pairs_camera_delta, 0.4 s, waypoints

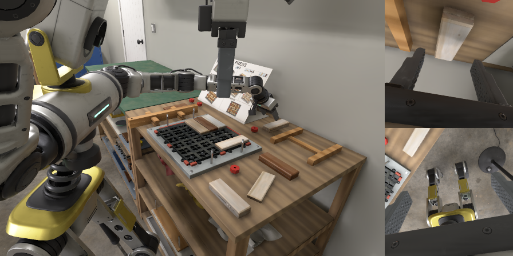R 54 -86 395, -1 89 46, -10 46 -88, 110. L 363 -61 1056, 52 54 66, -53 -40 75, 64. Base. Camera 1364, 2 -89 -46

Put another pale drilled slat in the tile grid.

R: position x=+0 y=+0 z=+0 | L: position x=+10 y=+13 z=+17 rotation rx=+1.6 ry=+1.2 rz=-2.3 | base forward=+0 left=+0 turn_left=+0.0
